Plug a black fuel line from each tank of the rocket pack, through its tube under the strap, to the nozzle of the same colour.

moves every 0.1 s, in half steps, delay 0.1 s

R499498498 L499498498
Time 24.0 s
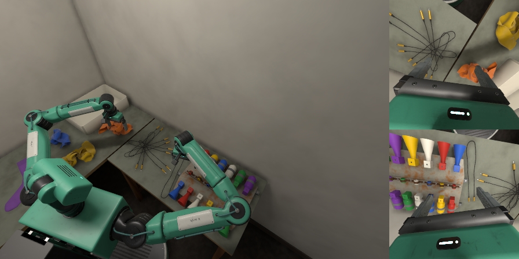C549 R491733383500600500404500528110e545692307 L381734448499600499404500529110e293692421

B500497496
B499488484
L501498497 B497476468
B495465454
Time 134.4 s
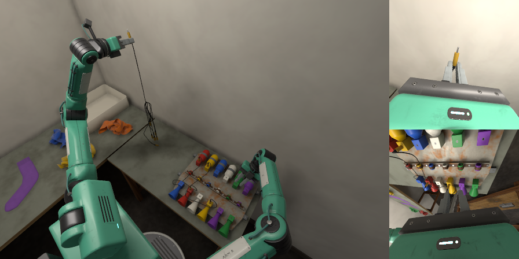C549 R564745361452585479579531447022e568674284 L433598458556517581579458454010e355668413

hold
hold
hold
hold
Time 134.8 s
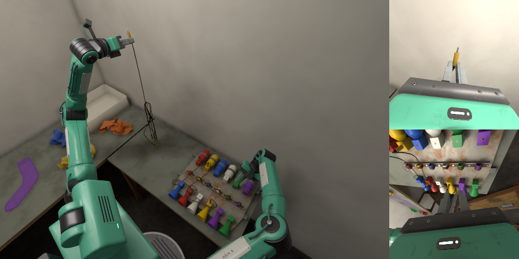C549 R564745361452585479579531447022e568674284 L433598458556517581579458454010e355668413

hold
hold
hold
hold
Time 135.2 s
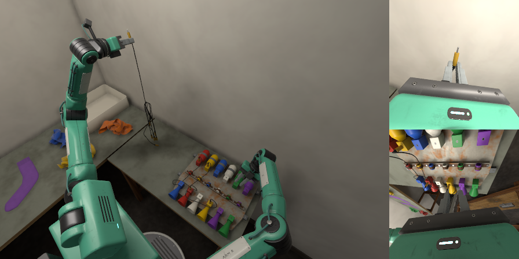C549 R564745361452585479579531447022e568674284 L433598458556517581579458454010e355668413

hold
hold
hold
hold
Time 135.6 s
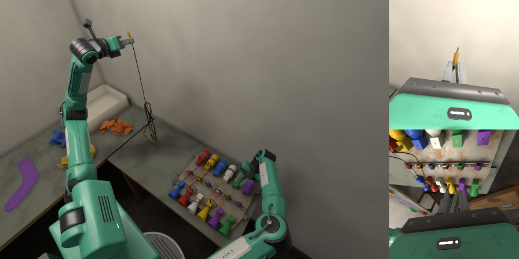C549 R564745361452585479579531447022e568674284 L433598458556517581579458454010e355668413

hold
hold
hold
hold
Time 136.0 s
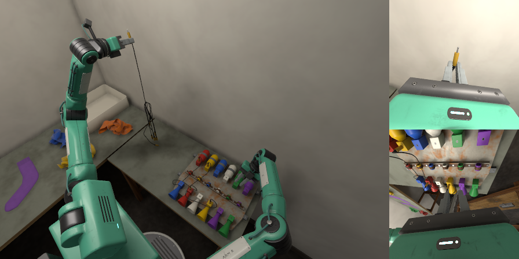C549 R564745361452585479579531447022e568674284 L433598458556517581579458454010e355668413

hold
hold
hold
hold
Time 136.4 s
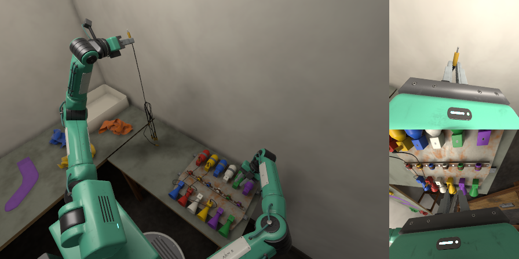C549 R564745361452585479579531447022e568674284 L433598458556517581579458454010e355668413

hold
hold
hold
hold
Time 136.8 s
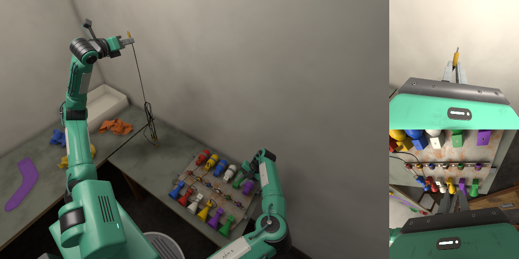C549 R564745361452585479579531447022e568674284 L433598458556517581579458454010e355668413

hold
hold
hold
hold
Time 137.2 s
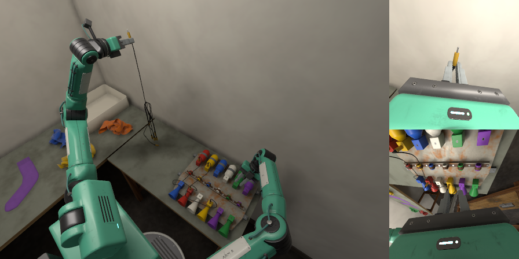C549 R564745361452585479579531447022e568674284 L433598458556517581579458454010e355668413

R481474504501500502534 L518496491
R461446512504498502500 L535496488
R442420523524492509500 L543498486
R430410531546486514500 L541498487
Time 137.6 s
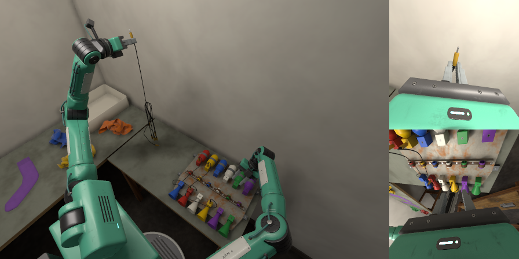C549 R560740362452585479579532448050e567671284 L437598457556517581579458455010e357667414

R425402538558484514500e511472456 L541496487
R423404542559482513500e508478463 L543494486
R420408549560482510500 L540496490
R416412555561484508500 L542498489
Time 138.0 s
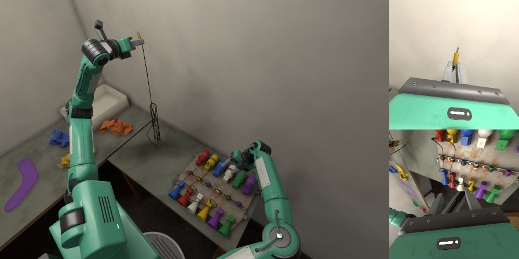C549 R544721370444583505579555473056e569665275 L445598455556517581579458455010e363665415

R417418560561486505500 L540498490
R414422563564486501500 L541496487
R414428566563488497500e496502512 L541496487
R412432572562490495500 L541496487
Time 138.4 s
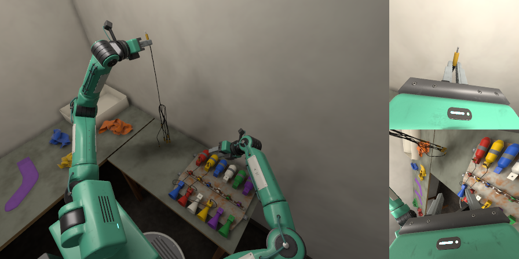C549 R527703384440573533579561509056e570664272 L454598454556517581579458455010e369663415

R412436574562492491500 L540498490
R411440577563494488500 L538498489
R414438578563498485500 L523496491
R413438576561500482500 L508496493
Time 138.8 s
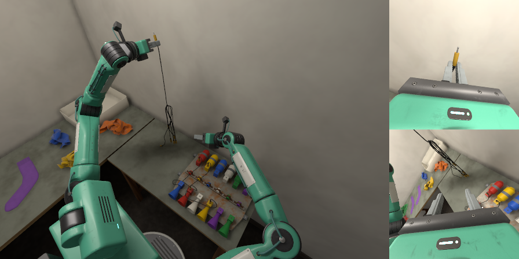C549 R508690399441556558581545539056e568664278 L463598452556517581579458455010e375661416

R413438576560502480500
R411440577558504479500e443454560
R416450581545506482500
R416462586533504485500
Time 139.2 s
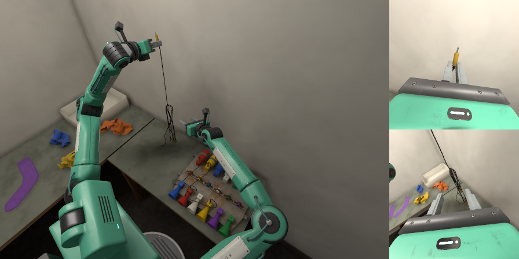C549 R490677416447534578585513552056e559657288 L464598452556517581579458455010e376660416

R419480591518502491500
R425498597
R433512599
R440522594501502502500
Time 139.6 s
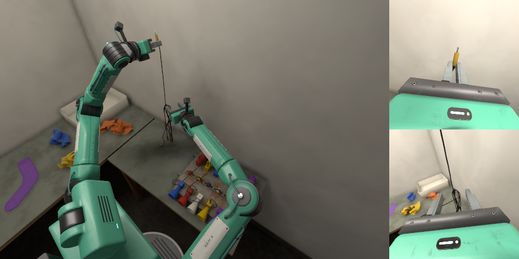C549 R472672435450526583586500552056e542653306 L464598452556517581579458455010e376660416

R453522577
R468518555
R485510525
R496502505
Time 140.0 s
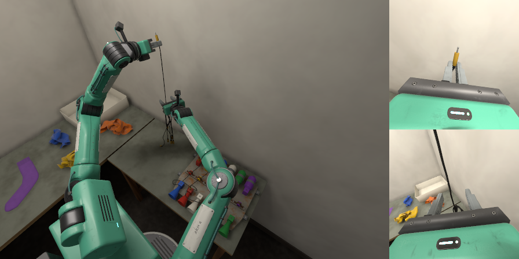C549 R462676452450526583586500551056e528663321 L464598452556517581579458455010e376660416

hold
R500498496
hold
hold
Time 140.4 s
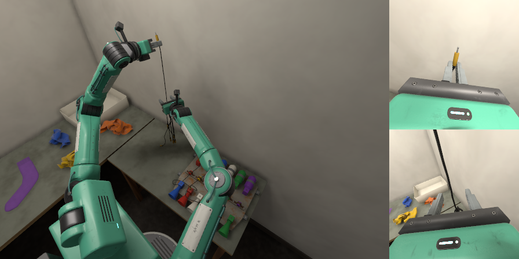C549 R461677453451525583586500551056e527664322 L464598452556517581579458454010e376660416

hold
hold
hold
hold
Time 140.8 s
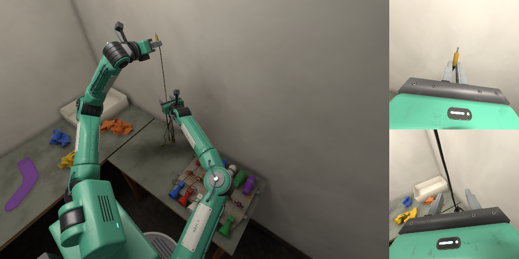C549 R461677454451525583586500551056e526664322 L464598452556517581579458455010e376660416

R501496495 L501496495
R502496492 L503496493
hold
L500496493
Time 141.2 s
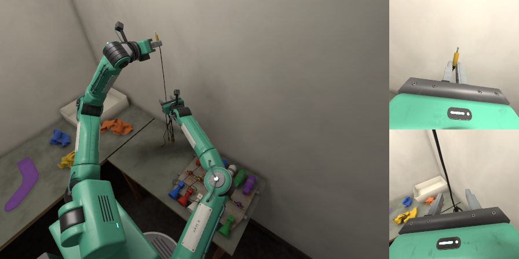C549 R461677453451525583586500551056e527664322 L464598452556517581579458455010e377660416

hold
hold
hold
R500502496500500500464
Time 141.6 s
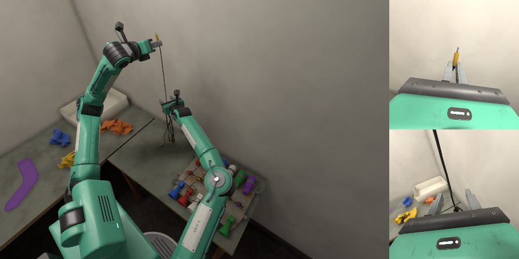C549 R462677453451525583586500551056e527664321 L464598452556517581579458454010e377660416

R500506496500500500460
R500508496500500500460
R500510496500500500477
R500512496
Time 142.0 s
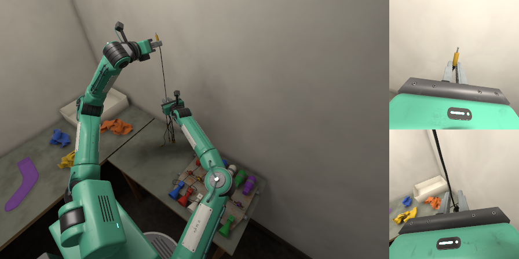C549 R462678453451525583586500551012e527665322 L464598452556517581579458455010e377660416

R500512496
R500514496
R500516496
R500520496
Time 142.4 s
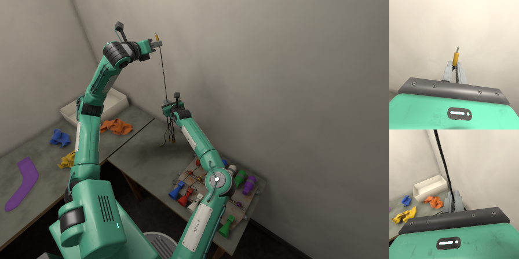C549 R462682453451526583586500551005e527666322 L464598452556517581579458454010e377660416

R500524496
R500528496
R500530496
R500530496
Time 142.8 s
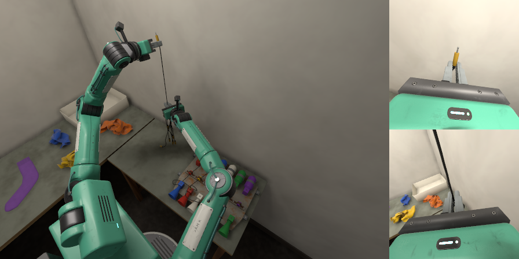C549 R461687453451525583586500551005e528668322 L464598452556517581579458455010e377660416

R500526496
R500516496
hold
hold
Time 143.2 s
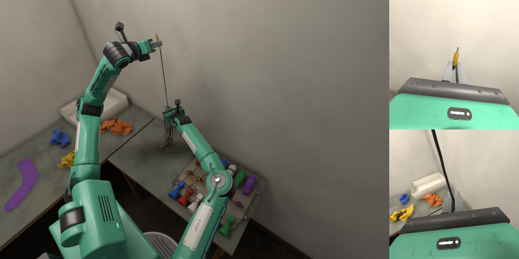C549 R462692453451525583586500551005e529670323 L464598452556517581579458455010e377660416

hold
hold
hold
hold
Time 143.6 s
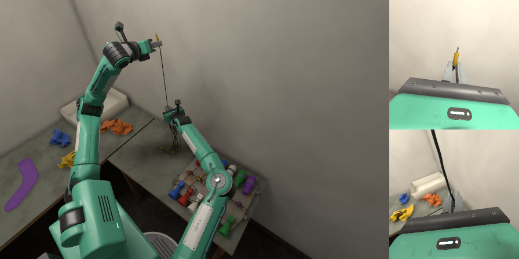C549 R462692453451526583586500551005e529670323 L464598452556517581579458454010e377660416

hold
hold
hold
hold
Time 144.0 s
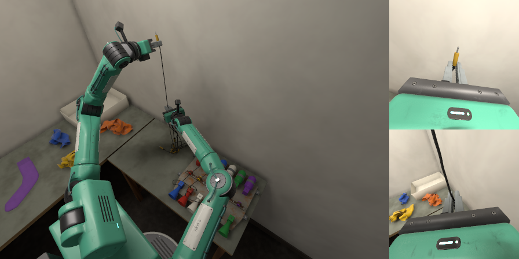C549 R462692453451526583586500551005e529670323 L464598452556517581579458455010e377660416

hold
hold
hold
hold
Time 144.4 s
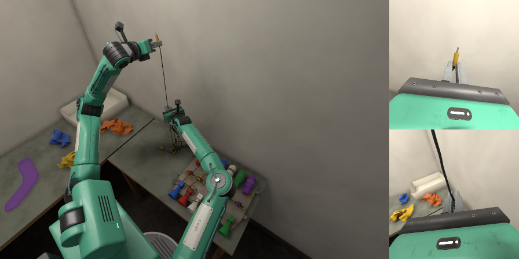C549 R462692453451526583586500551005e529670323 L464598452556517581579458455010e377660416

hold
hold
hold
hold
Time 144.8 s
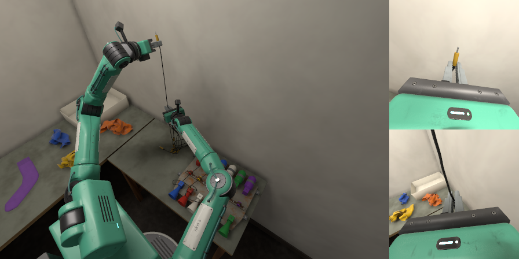C549 R462692453451526583586500551005e529670323 L464598452556517581579458455010e377660416

hold
hold
hold
hold
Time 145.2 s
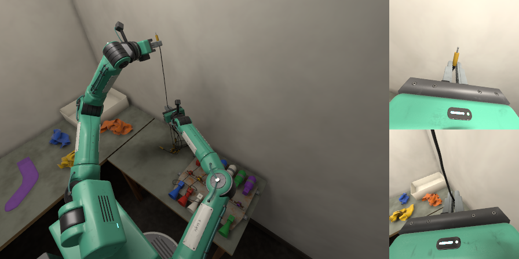C549 R462692453451526583586500551005e529670323 L464598452556517581579458454010e377660416

hold
hold
hold
hold
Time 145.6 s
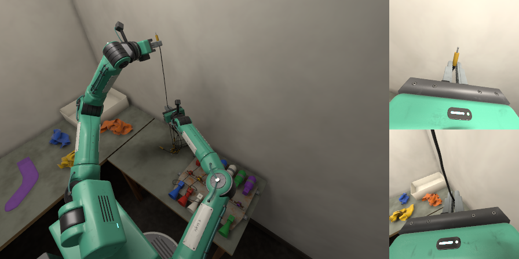C549 R462692453451526583586500551005e529670323 L464598452556517581579458454010e377660416

hold
hold
hold
hold
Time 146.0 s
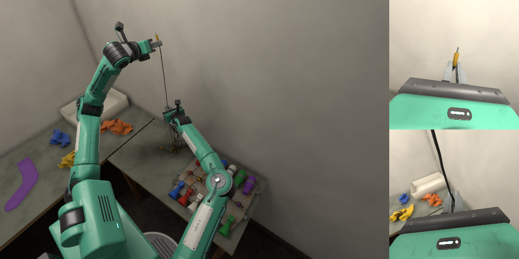C549 R462692453451526583586500551005e529670323 L464598452556517581579458454010e377660416

hold
hold
hold
hold
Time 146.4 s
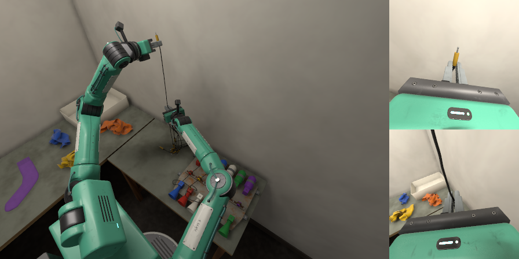C549 R462692453451526583586500551005e529670323 L464598452556517581579458454010e377660416

hold
hold
hold
R487502487 L489496486
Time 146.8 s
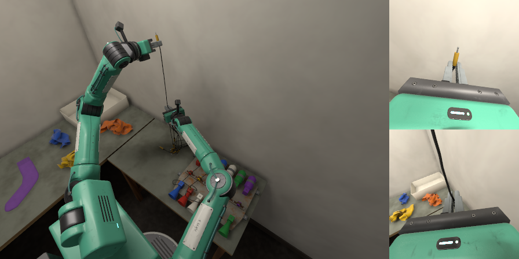C549 R462692453451526583586500551005e529670323 L464598452556517581579458454010e377660416

R477508477 L477496477
R467514469 L468494470
R464522468 L465492470e476498496
R463534469 L466492467
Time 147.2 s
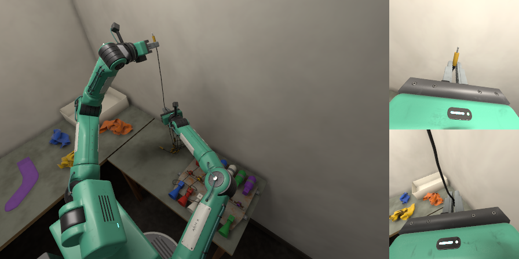C549 R458695450451525583586500551005e527664322 L460598448556517581578458454010e374660416

R464542468 L466494467
R462548464 L465492465
R462552464 L464490463
R459558464e458490511 L461490463
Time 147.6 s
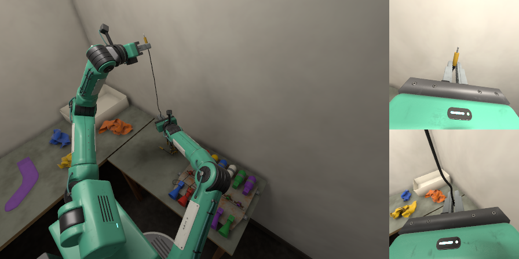C549 R450703444450525583586500551005e518653321 L453597442556517581578458454010e369660414

R459562464e472510515 L461490463
R462566464e485526518 L461488463
R462568464e494536520 L462490464
R463566466e499544522 L465490465
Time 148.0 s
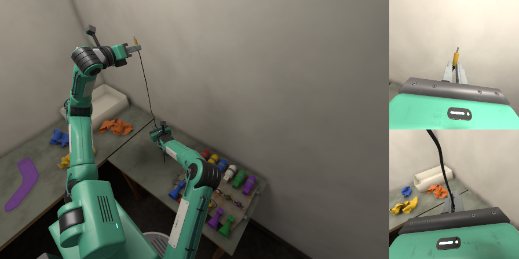C549 R442717437450526583586500551005e511653323 L445595435556517581578458454010e365659413

R461568467e505554523 L465488465
R464566468e509562523 L465488465
R467564469e512566521 L467490469
R471560471e516572518 L471490471
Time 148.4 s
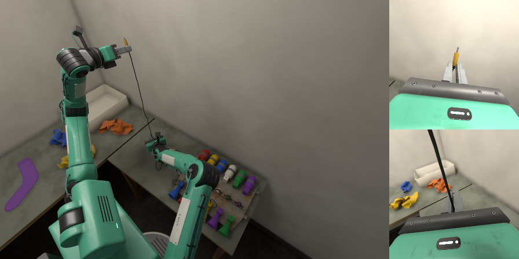C549 R434731430451525583586500551005e512662327 L437593429556517581578458454010e361658411

R474552476e517572516 L475490473
R485532483e511550510 L484492482
R495510491e500518504
Re499508503 L500498496
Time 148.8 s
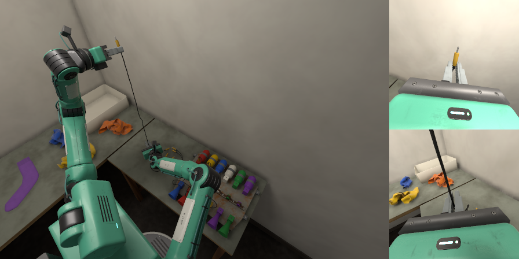C549 R429742426451525583586500551005e515675330 L432592424556517581579458454010e359657410

hold
hold
R501498497
hold
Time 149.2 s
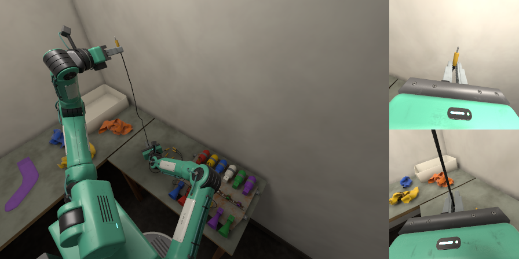C549 R429742426451525583586500551005e515675330 L432592424556517581579458454010e359657410

R501498497
R500498500
hold
hold
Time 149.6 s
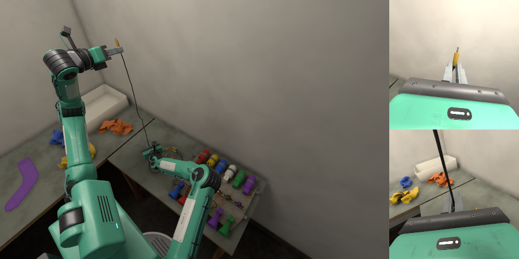C549 R429743426451525583586500551005e515675330 L432592424556517581579458455010e359657410

R500498496
hold
hold
hold
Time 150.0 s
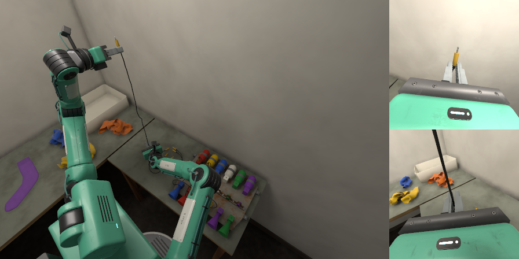C549 R429743426451525583586500551005e515675330 L432592424556517581579458455010e359657410

hold
hold
hold
hold
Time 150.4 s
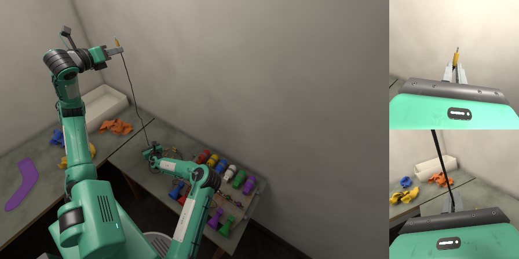C549 R429743426451525583586500551005e515675330 L432592424556517581579458454010e359657410

hold
hold
hold
hold
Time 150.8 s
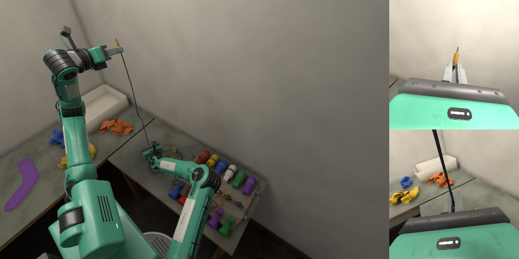C549 R429743426451525583586500551005e515675330 L432592424556517581579458454010e359657410

hold
hold
hold
R501492497502500499525
R502484492502500499522e511502496
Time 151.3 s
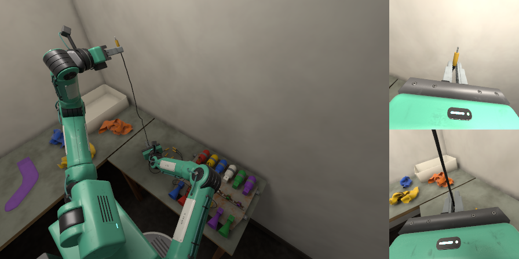C549 R429743426451525583586500551005e515675330 L432592424556517581579458455010e359657410

R516476469e539498483
R532470445500500500500e558486472 L501494495
R552462431e568472461 L503474493
R562458432 L501452495
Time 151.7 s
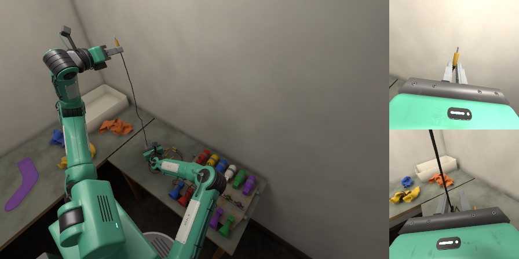C549 R432739421451525583586500551027e522673327 L431592424556517581578458454010e359657410

R576458447 L499438494
R583460464 L499434494
R583464475 L500440496
R573470482 L501454497
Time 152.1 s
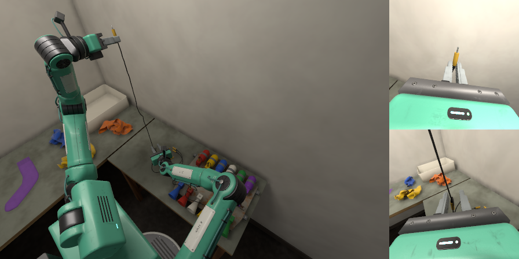C549 R448730410451525583586500551027e537666316 L432580424556517581578458454010e364650408

R545482489 L498472497
R516492495
hold
hold
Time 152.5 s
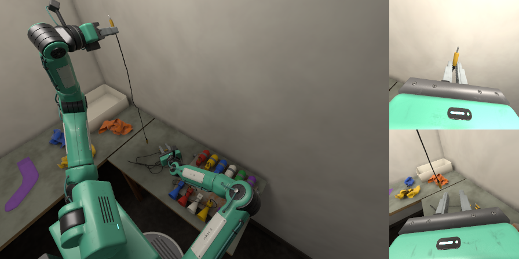C549 R458727407451525583586500551027e545665309 L432574424556517581579458455010e367645407

hold
hold
hold
R500498496 L503498493
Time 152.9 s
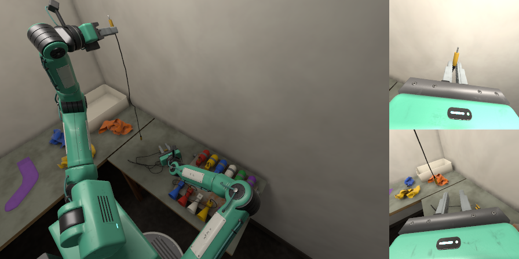C549 R458727408451525583586500551027e545665309 L432574424556517581579458454010e367645407

L501498495
hold
hold
hold
